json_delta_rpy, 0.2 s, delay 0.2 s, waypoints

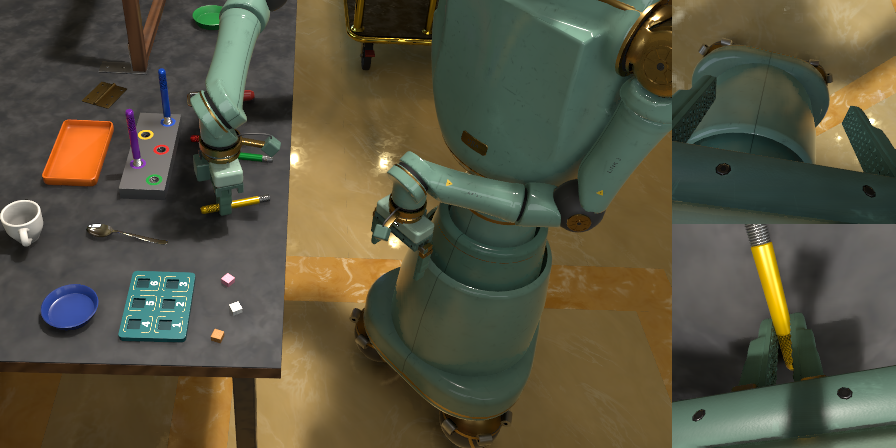R 556 -216 813, 0 -1 -100, 36 93 -1, 13. L 284 -22 665, 0 0 -100, 0 -100 0, 110. Camera 1046 564 1712, -49 -50 -72, -76 65 7

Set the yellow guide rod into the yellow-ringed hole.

{"right": {"position": {"x": 1.0, "y": -5.7, "z": 27.4}, "rotation": {"roll": -2.9, "pitch": -3.7, "yaw": -1.4}, "grip": 0.00}, "left": {"position": {"x": -0.5, "y": 0.0, "z": 0.6}}}
